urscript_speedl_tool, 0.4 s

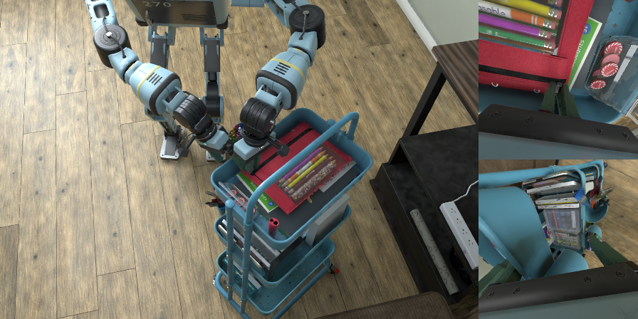R -11 1138 782, 52 83 -21, -60 53 60, 110. L 50 1094 738, -4 100 -5, -74 -6 -67, 12. Camera 1903, 1 82 57, 100 -1 0

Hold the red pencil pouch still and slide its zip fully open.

speedl(in_tool([-0.006, -0.012, -0.025, 0.00, 0.00, 0.00]), a=5) # right
rq_move(0) # right
speedl(in_tool([0.000, 0.000, -0.032, 0.01, -0.01, 0.00]), a=5) # left
rq_move(196) # left
